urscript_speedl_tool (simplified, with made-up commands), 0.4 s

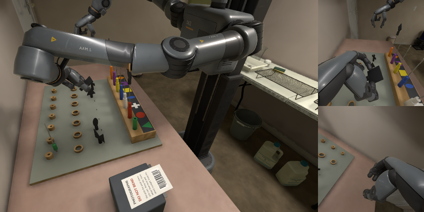R -365 291 906, 1 100 0, -94 0 -33, 35, tips 17 21 123, 26 72 125, 6 73 125, -13 40 66. L -245 336 532, 52 76 39, 66 -7 -74, 20, tips 17 -21 108, 26 -70 109, 6 -45 65, -13 -41 59. Base. Camera 1315, 6 60 79, 100 -10 0

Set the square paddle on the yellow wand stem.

right: speedl(in_tool([0.000, 0.000, 0.000, 0.00, 0.00, 0.00]), a=5)
right: rq_move(162)
right: set_thumb([0.000, 0.000, 0.000])
right: set_index([0.000, 0.000, 0.000])
right: set_middle([0.000, 0.000, 0.000])
right: set_ring([0.000, 0.000, 0.000])
left: speedl(in_tool([0.186, -0.016, -0.071, 0.01, 0.73, -0.11]), a=5)
left: rq_move(241)
left: set_thumb([0.000, 0.000, 0.000])
left: set_index([0.000, 0.000, 0.000])
left: set_middle([0.000, 0.000, 0.000])
left: set_ring([0.000, 0.000, 0.000])
set_base([0.000, 0.000, 0.000])
